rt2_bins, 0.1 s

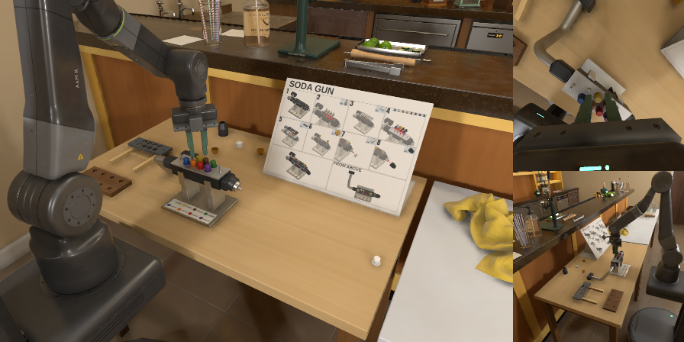R 437 -24 933, 0 0 -100, 71 -71 0, 22. Base. Camera -220 -609 1416, 72 44 -54, 51 -86 -2

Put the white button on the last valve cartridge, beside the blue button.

0 128 115 130 128 128 128 203 128 128 128
